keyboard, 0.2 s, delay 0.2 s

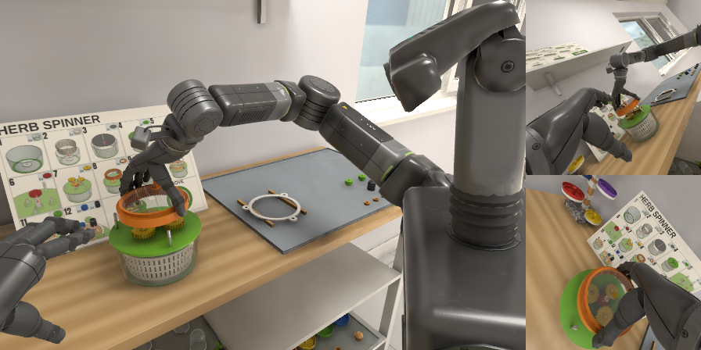R -206 321 582, 0 100 0, -88 0 48, 96, tips 16 -25 117, 22 118 117, 4 117 119, -12 113 118, -29 108 100. L -225 287 322, 12 64 76, -10 77 -63, 96, tips 15 12 123, 21 -106 124, 4 -106 125, -13 -107 122, -28 -104 102. Base. Camera 467, 1 40 92, 100 -2 0

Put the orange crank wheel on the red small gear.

R> d1 f4 w1
